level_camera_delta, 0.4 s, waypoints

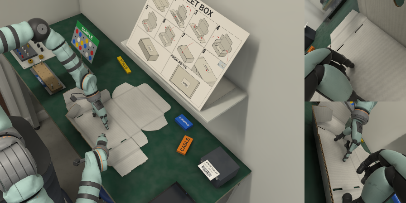R -128 1142 709, 3 96 26, 10 -27 96, 26, tips 13 12 92, 13 66 92, 5 37 62. L -157 1204 890, 0 100 -1, -70 1 71, 57, tips 12 8 104, 12 -85 105, 5 -36 62. Base. Camera 1216, 5 76 65, 100 -6 0

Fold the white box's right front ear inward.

R489533475504515499502t500499498i500502499m500500501 L499508501501500501485t502496501i502500500m500500500 B500500500
